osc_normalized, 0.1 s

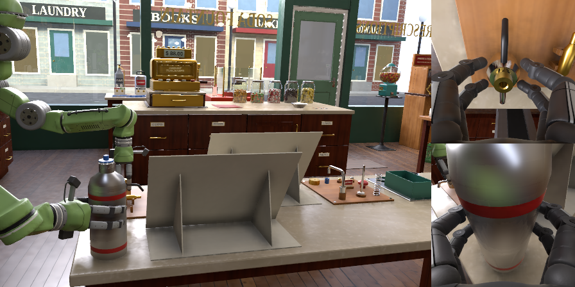R 498 -221 110, 49 84 -25, 86 -50 0, 86, tips 18 -52 147, 18 50 147, -18 49 147, -18 -52 147. L 458 210 40, -1 0 -100, 19 -98 0, 45, tips 19 31 147, 18 -30 147, -18 -30 146, -18 30 146. Base. Camera 737 -1151 493, 4 98 -21, 100 -3 3

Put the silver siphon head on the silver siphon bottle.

[0.000, 0.000, 0.000, 0.000, 0.000, 0.000, -0.13, 0.000, 0.000, 0.000, 0.000, 0.000, 0.000, 0.000, 0.000, 0.000, 0.000, 0.000, 0.000, 0.001, 0.000, -0.020, 0.000, 0.000, 0.000, 0.26, 0.000, 0.000, 0.000, 0.000, 0.000, 0.000, 0.000, 0.000, 0.000, 0.000, 0.000, 0.000, 0.000, 0.000, 0.000]
